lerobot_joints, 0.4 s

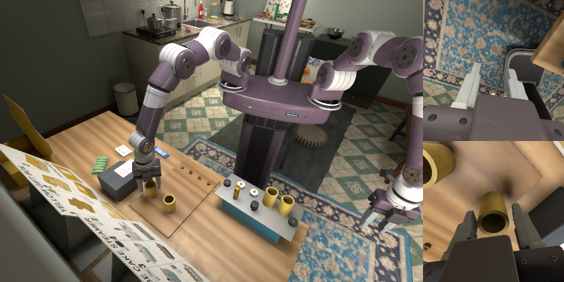R joints 28 58 28 65 0 29 -57, 468 -402 64, 0 0 -100, 50 -87 0, 54. L joints 21 37 32 78 0 33 -28, 469 341 172, 0 0 -100, -12 -99 0, 38. Torso joints 869. Base. Camera 928 -77 746, -75 -16 -64, -26 96 6
{"right_j1.pos": 27.6, "right_j2.pos": 58.3, "right_j3.pos": 27.7, "right_j4.pos": 65.1, "right_j5.pos": -0.2, "right_j6.pos": 28.7, "right_j7.pos": -57.1, "right_grip.pos": 58, "left_j1.pos": 20.6, "left_j2.pos": 36.6, "left_j3.pos": 31.7, "left_j4.pos": 78.1, "left_j5.pos": 0.0, "left_j6.pos": 33.3, "left_j7.pos": -27.5, "left_grip.pos": 40, "t1.pos": 868.9, "forward.pos": 0.0, "left.pos": 0.0, "turn_left.pos": 0.0}

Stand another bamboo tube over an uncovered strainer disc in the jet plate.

{"right_j1.pos": 27.6, "right_j2.pos": 58.1, "right_j3.pos": 28.1, "right_j4.pos": 65.4, "right_j5.pos": -0.1, "right_j6.pos": 27.9, "right_j7.pos": -57.3, "right_grip.pos": 34, "left_j1.pos": 20.6, "left_j2.pos": 36.6, "left_j3.pos": 31.7, "left_j4.pos": 78.1, "left_j5.pos": 0.0, "left_j6.pos": 33.4, "left_j7.pos": -27.5, "left_grip.pos": 40, "t1.pos": 868.9, "forward.pos": 0.0, "left.pos": 0.0, "turn_left.pos": 0.0}
